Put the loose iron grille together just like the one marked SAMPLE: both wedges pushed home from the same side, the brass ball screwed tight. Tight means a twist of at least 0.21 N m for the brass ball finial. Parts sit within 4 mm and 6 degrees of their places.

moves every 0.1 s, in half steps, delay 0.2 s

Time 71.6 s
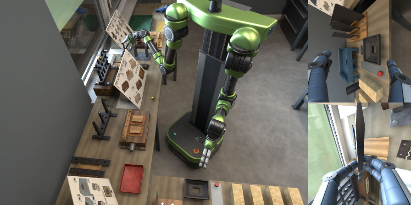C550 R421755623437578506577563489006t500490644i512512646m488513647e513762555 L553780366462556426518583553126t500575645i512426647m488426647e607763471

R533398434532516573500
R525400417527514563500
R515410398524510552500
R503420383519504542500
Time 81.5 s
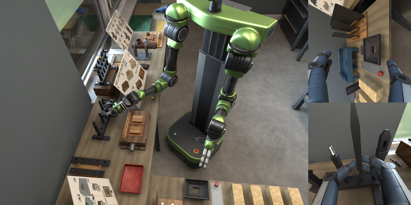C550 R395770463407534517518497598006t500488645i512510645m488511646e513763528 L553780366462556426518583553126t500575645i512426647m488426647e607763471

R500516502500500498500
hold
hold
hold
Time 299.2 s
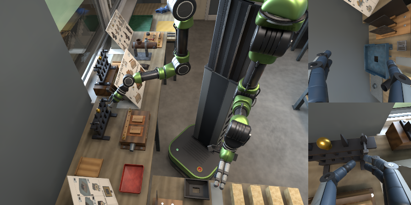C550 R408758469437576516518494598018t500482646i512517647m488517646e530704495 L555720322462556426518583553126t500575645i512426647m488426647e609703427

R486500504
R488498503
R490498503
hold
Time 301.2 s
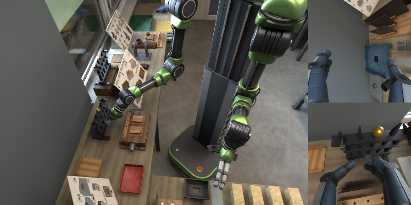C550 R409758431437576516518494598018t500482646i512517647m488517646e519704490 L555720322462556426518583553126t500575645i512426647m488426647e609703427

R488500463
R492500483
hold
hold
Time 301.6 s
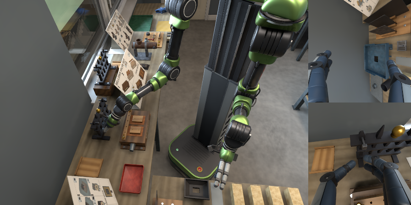C550 R406759421437576516518494598018t500482646i512517647m488517646e512702483 L555720322462556426518583553126t500575645i512426647m488426647e609703427

hold
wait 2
R499488508500500498500
R498474514
R493450527499500494500
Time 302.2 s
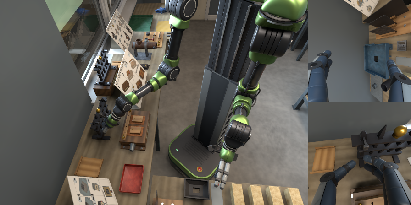C550 R406759420437576516518494598018t500482646i512517647m488517646e511702482 L555720322462556426518583553126t500575645i512426647m488426647e609703427

R488432540499500492500
R478424555499500488500
R472426572498500486500
R462438591498500482500
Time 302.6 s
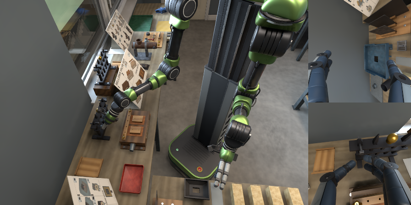C550 R404751424439578515517494598018t500482646i512517647m488517646e511702483 L555720322462556426518583553126t500575645i512426647m488426647e609703427

R452450608498500480500
R442466617497500476500
R439478619497500476500
R434494616495500474500
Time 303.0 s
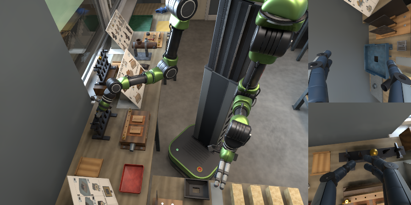C550 R398740438447584514516494598018t500482646i512517647m488517646e508702485 L555720322462556426518583553126t500575645i512426647m488426647e609703427

R434510610497500474500
R436524598497502474500
R443536585497502476500
R461550565498500482500
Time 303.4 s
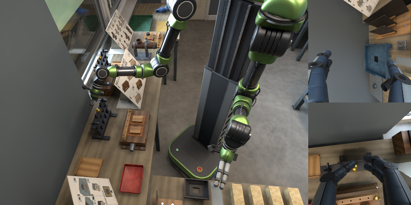C550 R387739459461591512515494599018t500482646i512517647m488517646e495698488 L555720322462556426518583553126t500575645i512426647m488426647e609703427

R479562543498500486500
R494562523499500492500
R505556510500500496500
R508540503500500498500
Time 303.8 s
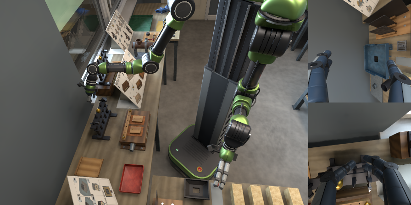C550 R378748471473596511515493599018t500482646i512517647m488517646e482693491 L555720323462556426518583553126t500575645i512426647m488426647e609703427

R510526501
hold
R504504500
hold
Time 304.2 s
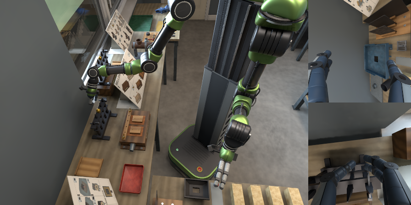C550 R379756472475596510515493599018t500482646i512517647m488517646e481692491 L555720323462556426518583553126t500575645i512426647m488426647e609703427

hold
hold
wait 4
R508494501
R514492500
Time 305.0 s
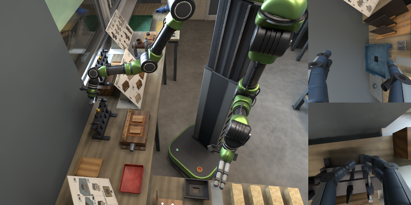C550 R379757472475596510515493599018t500482646i512517647m488517646e481692491 L555720323462556426518583553126t500575645i512426647m488426647e609703427

R518494500
R516496500
R512496499
R510498499
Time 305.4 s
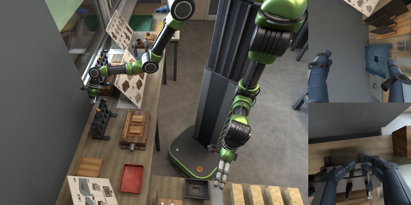C550 R381756472475596510515493599018t500482646i512517647m488517646e483693491 L555720323462556426518583553126t500575645i512426647m488426647e609703427

R510500499
hold
R508498499
hold
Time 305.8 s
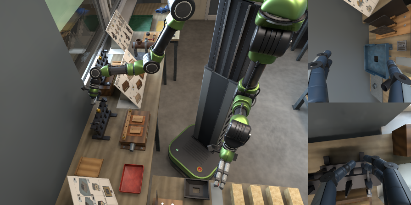C550 R382756472475596510515493599018t500482646i512517647m488517646e484694491 L555720323462556426518583553126t500575645i512426647m488426647e609703427

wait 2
R506498499
R508498499
hold
R508498499
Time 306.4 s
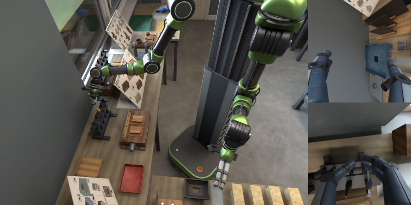C550 R383756472475596510515493599018t500482646i512517647m488517646e485694491 L555720323462556426518583553126t500575645i512426647m488426647e609703427

R508498499
hold
hold
R508500501
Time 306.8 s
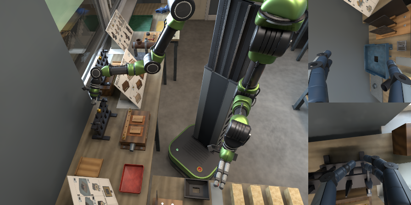C550 R383756472475596510514493599018t500482646i512517647m488517646e486695491 L555720323462556426518583553126t500575645i512426647m488426647e609703427

Rm500499501
R510500499
R512500499
hold
Rm500499499
hold
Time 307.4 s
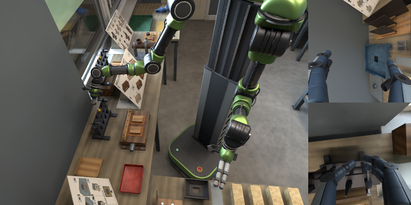C550 R383756472475596510514493599018t500482646i512517647m488517648e486695491 L555720323462556426518583553126t500575645i512426647m488426647e609703427

Rm500500499
hold
R510500499
hold
hold
R512500499
hold
R514500498
hold
R514500498
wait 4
R510500499
R506500499
R506498499
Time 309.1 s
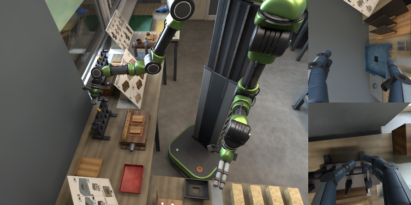C550 R384756472474596510514493599018t500482646i512517647m488517647e487695491 L555720323462556426518583553126t500575645i512426647m488426647e609703427

R506496499m500499499
hold
hold
hold
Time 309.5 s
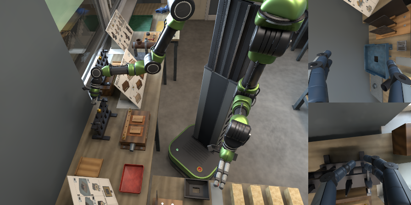C550 R384756472475596510514493599018t500482646i512517647m488517647e486695491 L555720323462556426518583553126t500575645i512426647m488426647e609703427

hold
R510496499
hold
R512496499
R512496499
hold
Rm500498500
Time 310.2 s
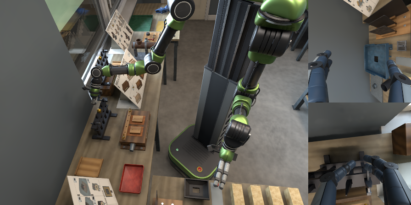C550 R384756472475596510514493599018t500482646i512517647m488517646e487695491 L555720323462556426518583553126t500575645i512426647m488426647e609703427

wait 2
R510500497
R510500495
R511502493
R511502493m500498499
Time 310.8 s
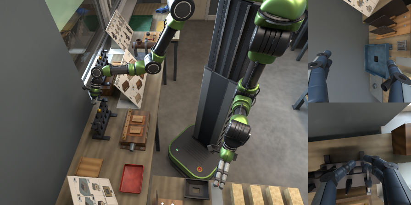C550 R384755472475596510514493599018t500482646i512517647m488517647e487695491 L555720323462556426518583553126t500575645i512426647m488426647e609703427

R511502493
hold
R512500499m500496498
R512500503m500495498
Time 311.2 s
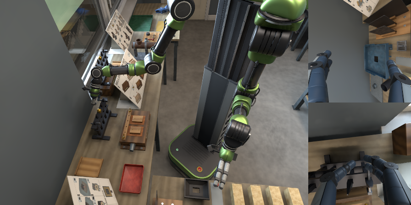C550 R384755471475596510514493599019t500482646i512517647m488519647e487695491 L555720323462556426518583553126t500575645i512426647m488426647e609703427

R513502505
R513502507m500495499
R513500505
Rm500496499
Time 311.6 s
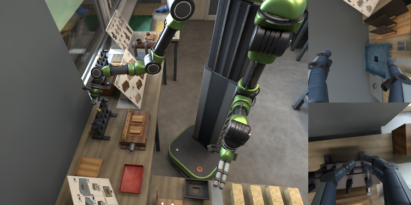C550 R384756472475596510514493599018t500482646i512517647m488518646e487695491 L555720323462556426518583553126t500575645i512426647m488426647e609703427

R512500497m500498499
R511500495
hold
hold
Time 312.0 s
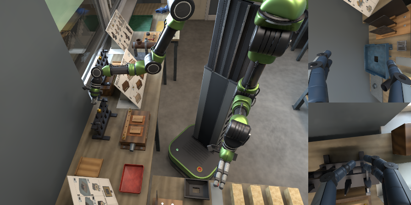C550 R384756472475596510514493599017t500482646i512517647m488516646e487695491 L555720323462556426518583553126t500575645i512426647m488426647e609703427

Rm500498499
hold
Rm500498499
R510500497
R504502500m500498499
R498502500
R494502501m500498499
R492502501m500499500
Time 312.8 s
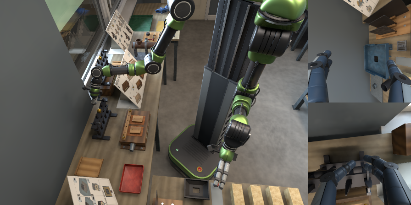C550 R384756472475596510514493599018t500482646i512517647m488517646e487695491 L555720323462556426518583553126t500575645i512426647m488426647e609703427

R494502501
R498502500
R506500501m500501501
R512498501
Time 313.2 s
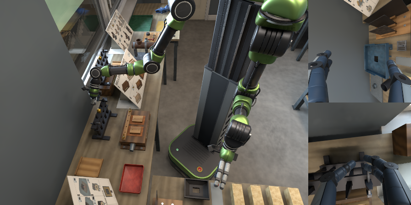C550 R382756472476596510514493599017t500482646i512517647m488516646e484694491 L555720323462556426518583553126t500575645i512426647m488426647e609703427

R516496500
R516496498m500501500
R516496498m500501500
R518498498
